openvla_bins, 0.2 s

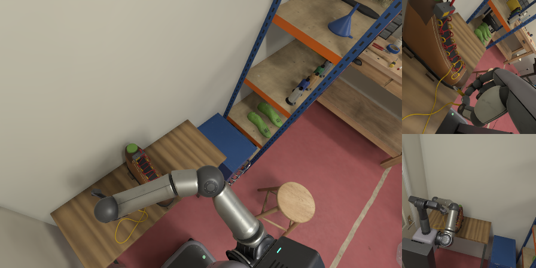R -248 261 791, -27 56 78, 72 -42 55, 0, tips 15 32 91, 16 46 92, 5 38 54, -8 35 49. Base. Camera 1043, 17 -51 -84

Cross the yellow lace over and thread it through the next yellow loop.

131 123 139 106 155 187 0 128 128 128 128 128 128 128 128 128 128 128 128 128 128 128
